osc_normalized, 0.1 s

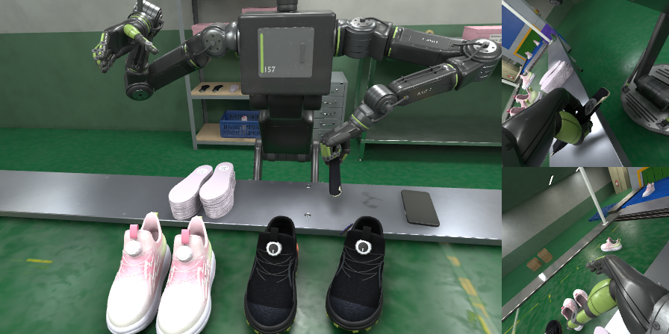R 394 -346 396, 72 56 -40, 60 -80 -5, 96, tips 15 -12 123, 21 106 124, 4 106 125, -13 107 122, -28 104 102. L 262 148 59, 11 -1 -99, 5 100 0, 0, tips 16 -40 121, 18 -52 122, 6 -45 63, -10 -42 57, -22 -41 52. Camera 1147 40 513, -88 -13 -46, -13 99 -3

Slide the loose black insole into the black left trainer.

[0.000, 0.000, 0.000, 0.000, 0.000, 0.000, -1.00, 0.000, 0.000, 0.000, 0.000, 0.000, 0.000, 0.000, 0.000, 0.000, 0.000, 0.000, 0.000, 0.000, 0.000, 0.000, 0.061, 0.018, 0.058, 0.000, 0.000, 0.000, 1.00, 0.000, 0.000, 0.000, -0.004, -0.010, 0.008, 0.000, 0.000, 0.000, -0.006, -0.005, -0.002, -0.002, -0.005, -0.006]
